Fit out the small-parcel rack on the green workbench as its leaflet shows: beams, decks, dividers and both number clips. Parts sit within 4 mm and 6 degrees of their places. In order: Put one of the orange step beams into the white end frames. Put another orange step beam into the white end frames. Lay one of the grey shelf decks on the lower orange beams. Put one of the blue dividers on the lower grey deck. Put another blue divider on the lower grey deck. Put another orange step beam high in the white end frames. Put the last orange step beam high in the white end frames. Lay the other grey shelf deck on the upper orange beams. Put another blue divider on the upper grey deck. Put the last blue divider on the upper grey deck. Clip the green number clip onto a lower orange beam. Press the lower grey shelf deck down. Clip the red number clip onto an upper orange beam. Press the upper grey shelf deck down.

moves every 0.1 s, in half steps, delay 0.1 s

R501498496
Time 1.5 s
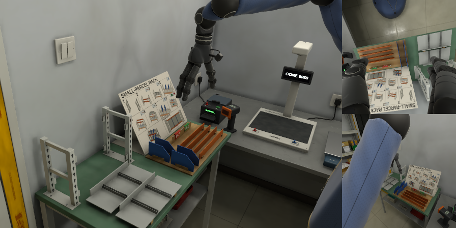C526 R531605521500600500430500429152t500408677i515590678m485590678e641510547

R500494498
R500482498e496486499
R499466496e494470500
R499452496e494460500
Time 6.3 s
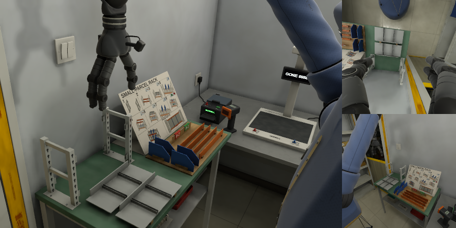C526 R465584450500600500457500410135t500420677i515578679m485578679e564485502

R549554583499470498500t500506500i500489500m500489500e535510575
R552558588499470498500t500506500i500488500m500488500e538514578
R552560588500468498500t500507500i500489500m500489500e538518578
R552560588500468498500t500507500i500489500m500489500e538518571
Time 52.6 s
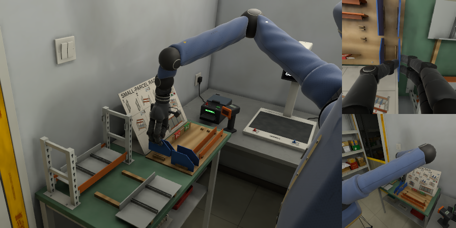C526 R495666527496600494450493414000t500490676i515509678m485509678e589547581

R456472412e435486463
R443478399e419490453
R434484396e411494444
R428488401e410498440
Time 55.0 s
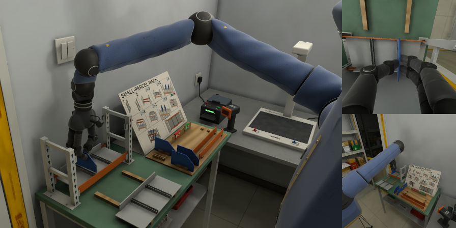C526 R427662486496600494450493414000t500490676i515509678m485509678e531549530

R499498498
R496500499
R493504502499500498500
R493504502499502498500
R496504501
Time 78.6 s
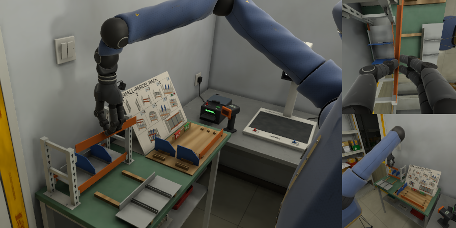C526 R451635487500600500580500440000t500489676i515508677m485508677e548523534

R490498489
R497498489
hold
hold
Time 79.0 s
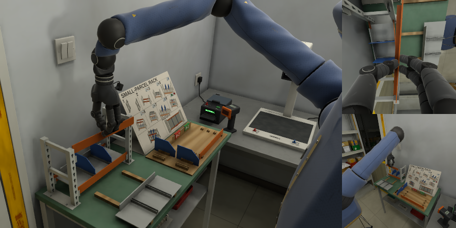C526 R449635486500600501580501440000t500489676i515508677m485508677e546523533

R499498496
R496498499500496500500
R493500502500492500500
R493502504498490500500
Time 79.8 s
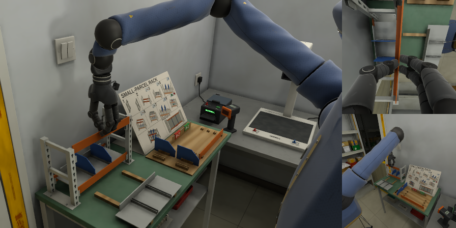C526 R446636488500600500586500448000t500489676i515509677m485508677e545524531

R496504501
R498506500
R499506498
R500504498
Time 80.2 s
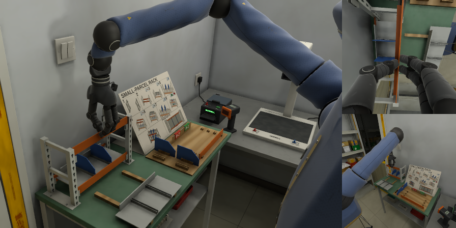C526 R445638488500600500587500450000t500489676i515508677m485508677e544525531

R500504498
R498504500
R500506498
R503506497
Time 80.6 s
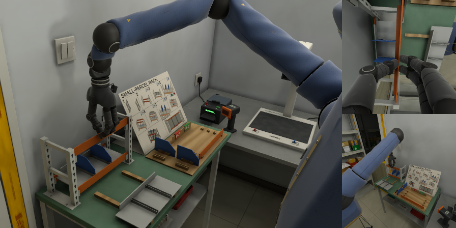C526 R445640489500600500587500450000t500489676i515508677m485508677e543526532

R500506498
R500506498
R501508496
R501510496
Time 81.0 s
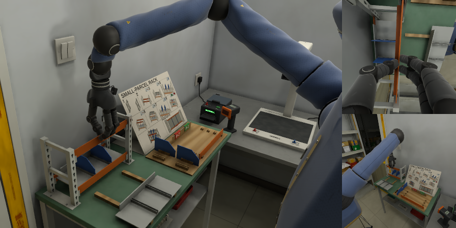C526 R445642489500600500587500450000t500489676i515508677m485509677e543527532

R500510498
R502508499
R502504499500500500500
Rt500504498i500497498m500497498
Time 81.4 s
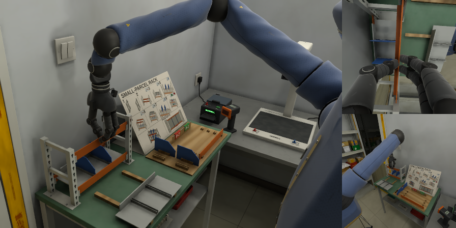C526 R445644489500600500587500450000t500489676i515509677m485509677e543528533

R500502498t500507497i500495496m500495496
Rt500510495i500493495m500493495
Rt500512495i500492495m500492495
Rt500505498i500496498m500496498
R503498497t500499501i500500501m500500501
R503496497t500497501i500501501m500501501
Rt500496500i500502500m500502500
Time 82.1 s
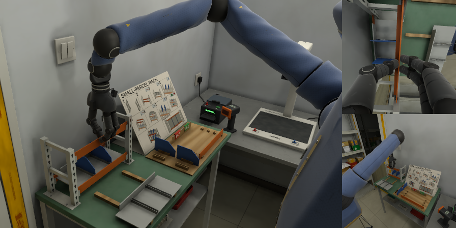C526 R445644489500600500587500450000t500489676i515511676m485511676e543528533

R501496496t500496500i500504500m500504500
Rt500497500i500503500m500503500
Rt500497500i500503501m500503501
Ri500502501m500502501
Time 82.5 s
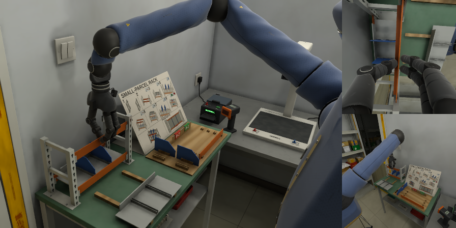C526 R445643489500600500587500450009t500483676i515515677m485515677e543528532

Rt500498500i500503501m500503501
R503486497
R505470495e506484493
R513458491500504500500
R524456486500512500500
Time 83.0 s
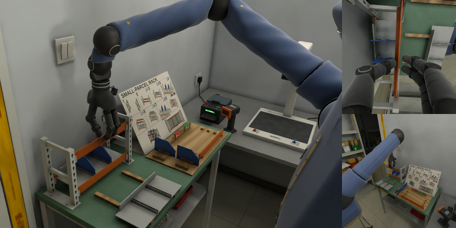C526 R445641489500600500587500450013t500482676i515517678m485517678e544526532

R539468477500524500500
R552482468500536500500e520490518
R566492461500546498500e526478511
R579494458499556498500e528484520
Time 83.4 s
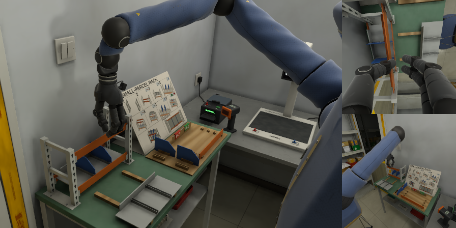C526 R453634484499600500577501436013t500482676i515517678m485517678e548522535

R584500470499562498500e529504538
R583506490497562495500e536496538
R579514516498562493500e541496541
R575520538498564491500e545514559
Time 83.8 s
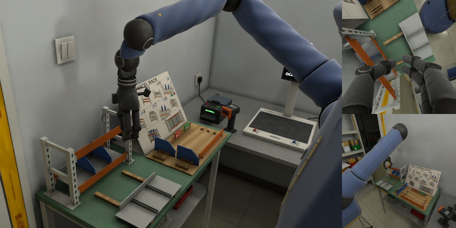C526 R473635479501600500536499407013t500482676i515517678m485517678e559518543

R574526556496564491500e548534572
R573530568497562489500e553538575
R572530572499562489500e555530566
R570530572501562488500e559508550
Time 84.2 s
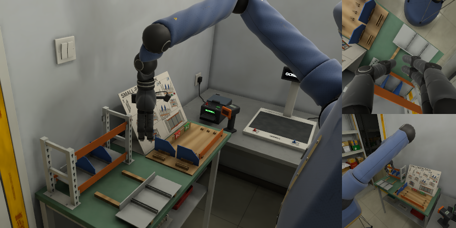C526 R487640490505600497494497400013t500482676i515517678m485517678e568523555

R571528570501562488500e560510548
R571528570501560488500e560526555
R572530572503562486500e561538559
R572532574505562487500e560540555
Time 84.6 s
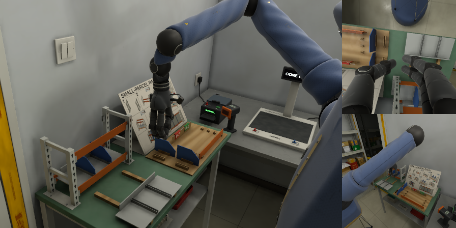C526 R505648508512599493445500417013t500482676i515517678m485517678e585529570

R570530572505562487500e561538551
R571530570506560485500e562538547
R571530570506560485500e563538543
R570528572508560485500e563512528
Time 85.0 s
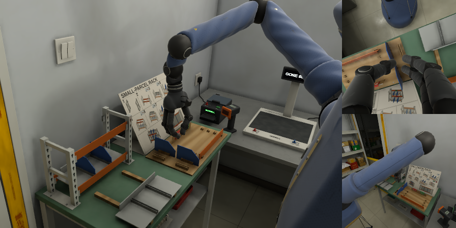C526 R520656524518598489414510451013t500482676i515517678m485517678e600537581

R570528572510560484500e557498519
R571528570510560484500e558514523
R570530572510560484500e560534530
R572530574513560483500e560538530
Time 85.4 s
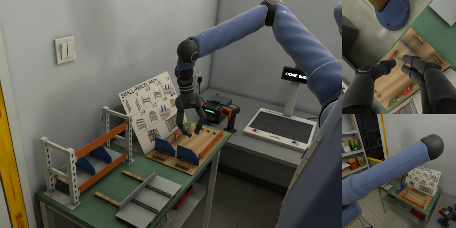C526 R536662540523596486403522495013t500482676i515517678m485517678e615539587

R570534572513556483500e555538526
R565540568512552485500e550538523
R557548560512542486500e536538520
R545556551509528490500e525538517
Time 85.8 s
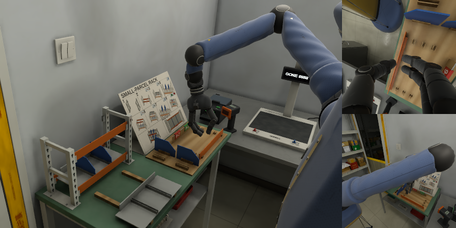C526 R549670555527595483411532533013t500482676i515517678m485517678e624545591

R530552537505516495500
R517538521
R508520508502502499500
R502506500
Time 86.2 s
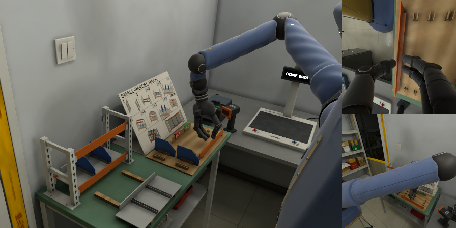C526 R557682564530594482419535547013t500482676i515517678m485517678e629553594

hold
hold
Rt500484501i500483493m500483493
Ri500482492m500482492
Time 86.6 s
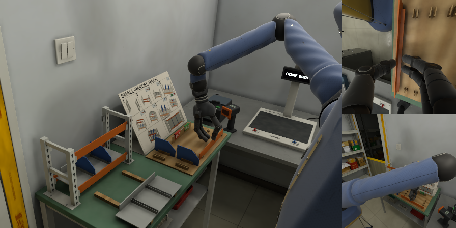C526 R557682564530594483419535547013t500481676i515517678m485517678e628553594

Ri500483492m500484492
Ri500491494m500491494
hold
hold
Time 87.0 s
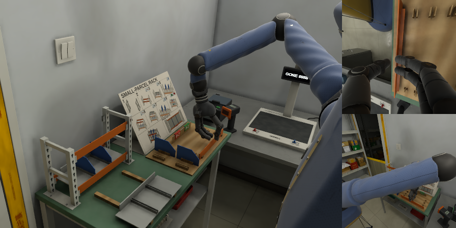C526 R557682564530594483419535547010t500466677i515498669m485499669e628553594

hold
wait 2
R501508496
R499518496
R499522498
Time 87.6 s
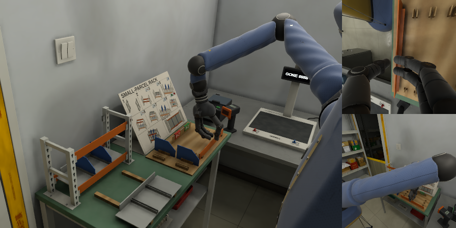C526 R557684564530594483419535547008t500466677i515496667m485496667e627554594

R500520498
R503512497
R503504497
R503500495
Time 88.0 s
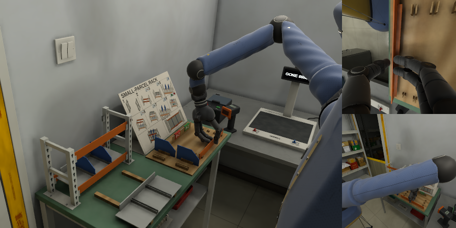C526 R557688564530594483419535547008t500466677i515496667m485496667e627556594

R505498495
R503498495
hold
hold
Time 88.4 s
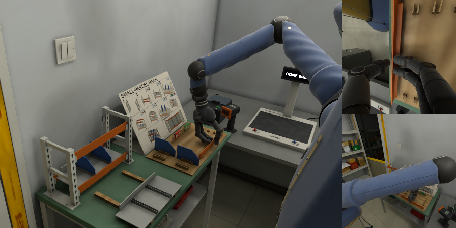C526 R557688563530594483419535547008t500466677i515496667m485496667e627556595

hold
Rt500514501
hold
Rt500514500
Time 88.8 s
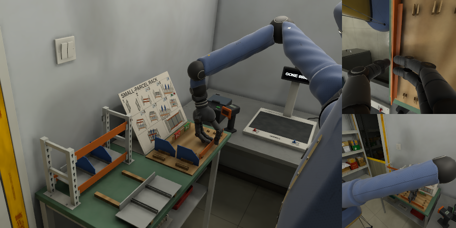C526 R557688563530594483419535547006t500468678i515496667m485496667e627556595

Rt500516498
Rt500518497
Rt500519495i500498499m500498499
Rt500523492i500496499m500496499
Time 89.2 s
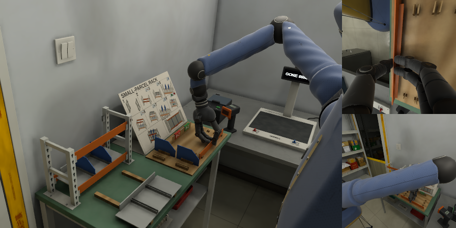C526 R558688563530594483419535547000t500480680i515498668m485498668e627556595

Rt500527488i500493498m500493498
Ri500491496m500491496
Rt500527487i500489495m500488494
hold
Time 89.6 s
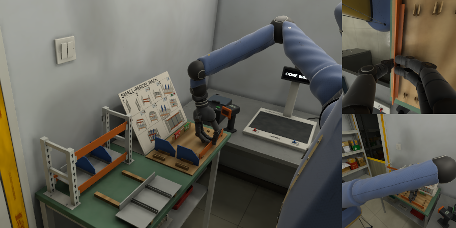C526 R558688563530594482419535547000t500481680i515498669m485498669e627556595

hold
R500482500e506492500
R500462498501500502500e513482497
R498432491505500505500e528470495
R496410483506498510500t500509496i500497498m500497498e537460491
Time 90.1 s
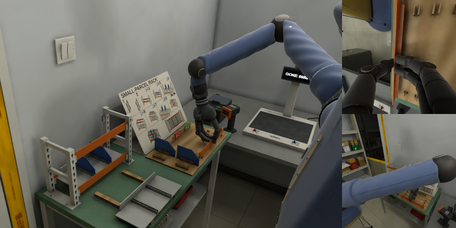C526 R558683563529594483419534547000t500481680i515499669m485499669e630552594

R488398472505488512500t500515493i500495496m500495496
R477400461505478512500t500519491i500493494m500493494
R462422447504464509500t500524489i500491493m500491493
R452448436500450506500t500527487i500488492m500488492e442452475
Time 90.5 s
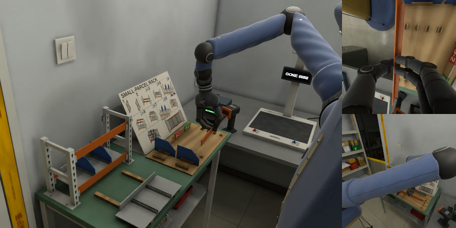C526 R555664558522597489412525541000t500481679i515499668m485499668e635544592

R446462430501442504500i500486492m500486492e424450468
R444464428501438504500e418452465
R443462426501438502500e415454460
R445462426502438500500e414454455
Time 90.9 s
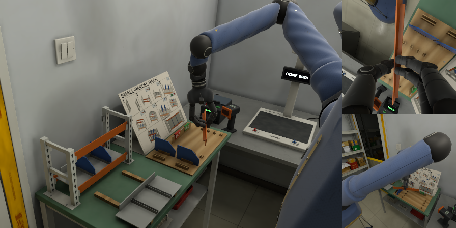C526 R541654543520598501402520496000t500482679i515499668m485499668e614530582

R445464426502438500500e414454447
R443464426502438499500e415454443
R441464423501438496500e414458439
R439464423501438496500e418458434
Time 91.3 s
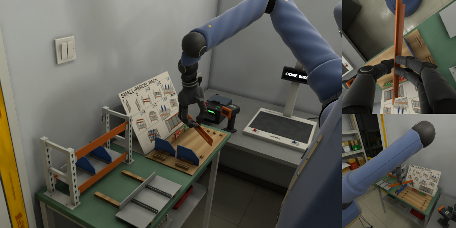C526 R529647527518598512415522452000t500482679i515499668m485499668e595519569

R435466422501440496500e422462433
R434468419500440498500e431448416
R432470419498442500500e441440409
R430472420498444501500e448454419
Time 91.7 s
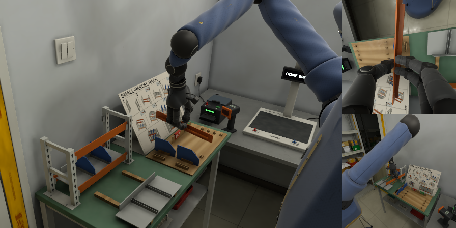C526 R516641513515597519441524423000t500482679i515499668m485499668e582510555

R426476419498444501500e449474433
R422476416498440501500e450484436
R419474413500440502500e451484432
R419474411501440504500e452484430
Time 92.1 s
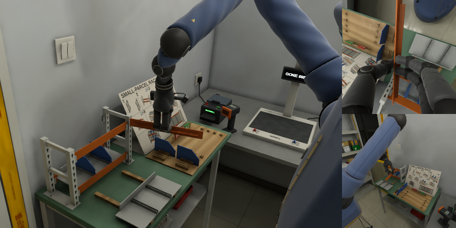C526 R497635493504597522486523404000t500482679i515499668m485499668e567501533

R414476416503440503500e452486430
R409482429503440503500e451502442
R403492461503448503500e455520466
R403500494501460502500e461526482
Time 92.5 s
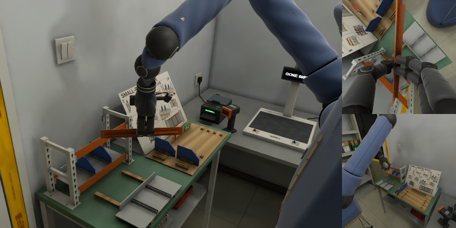C526 R480631478494597524524525406000t500482679i515499668m485499668e559499521

R399508522500470502500e466528489
R397510540500476502500e467532494
R401510549501484502500e466534495
R407508550501490504500e466534495
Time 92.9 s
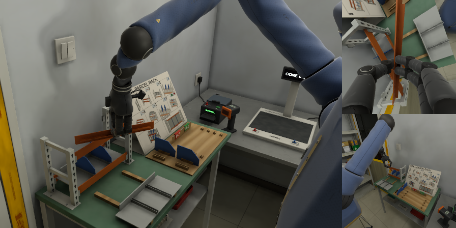C526 R455634482489597522549525416000t500482679i515499668m485499668e549506516

R413506548501492504500e467534494
R418504547501492502500e467534492
R431504544501486502500e474528496
R449506537500480502500e486522505
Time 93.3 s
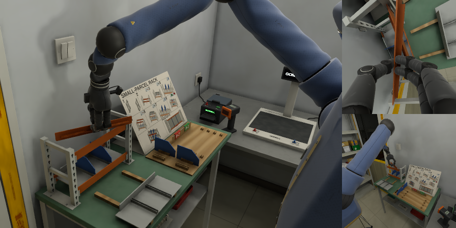C526 R438635491487597521554525420000t500482679i515499668m485499668e544511514

R467504531500476502500e497516514
R477502525501472504500e499520527
R481502518501472504500e501520529
R484502514500476502500
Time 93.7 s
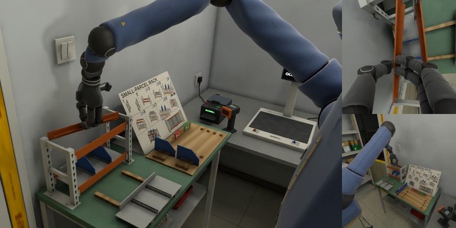C526 R428637498482597518570525433000t500482679i515499668m485499668e543514518

R486500505500484500500
R489498493502492500500
R494498490
hold
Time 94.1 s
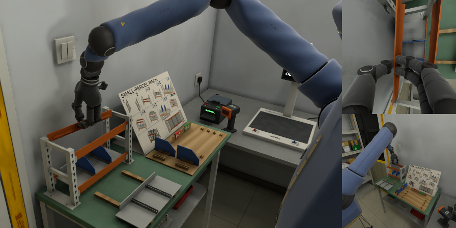C526 R426638499480597516576526440000t500482679i515499668m485499668e542515517

R500496494500500502500
hold
hold
R497496497500496500500
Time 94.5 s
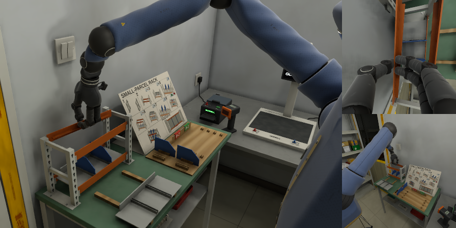C526 R426638499479597516576526440000t500482679i515499668m485499668e542515518

R494498500500492500500e496514509
R493498504500492502500e494518515
R493498504501492502500e496516516
R493498504502490500500
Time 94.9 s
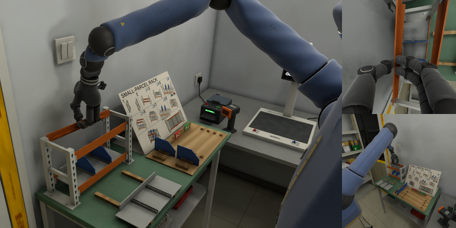C526 R424638501478596515579527444000t500482679i515499668m485499668e542517520

R493500502500490500500e494522515
R493500502500490500500e494524517
R493502502500492500500e494516509
R494502500500494500500
